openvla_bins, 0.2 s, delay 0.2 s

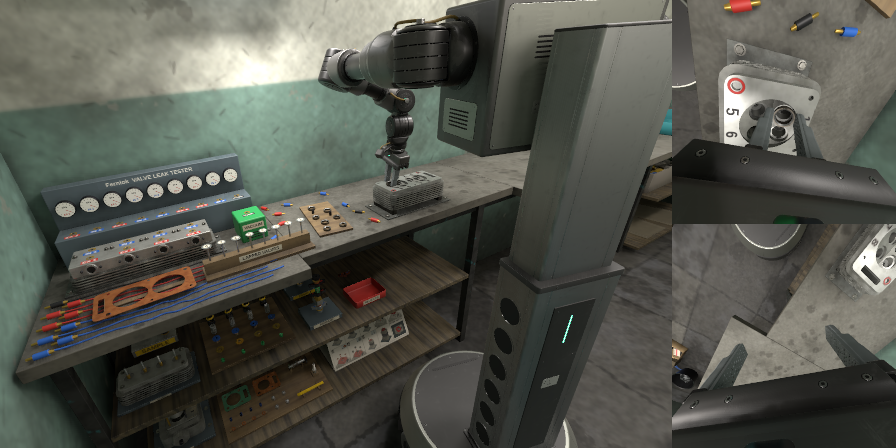R 588 -377 1184, 6 89 45, -97 -6 25, 110. L 202 -161 1243, -4 79 61, -49 -55 68, 29. Base. Camera 1341, -6 -89 -45

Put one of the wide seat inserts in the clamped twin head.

128 128 128 128 128 128 255 128 128 128 128 128 128 53 128 128 128
